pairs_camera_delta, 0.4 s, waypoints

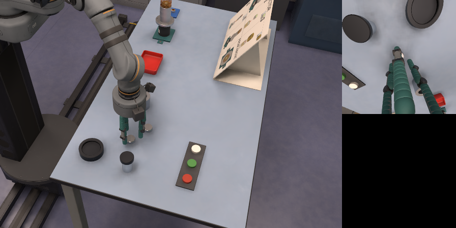R -134 66 1266, -6 66 75, -100 -5 -4, 51. Camera 1904, 6 -65 -75

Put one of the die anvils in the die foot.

position x=-2 y=+9 z=+9 rotation rx=-0.2 ry=+0.1 rz=-0.3 grip=-24
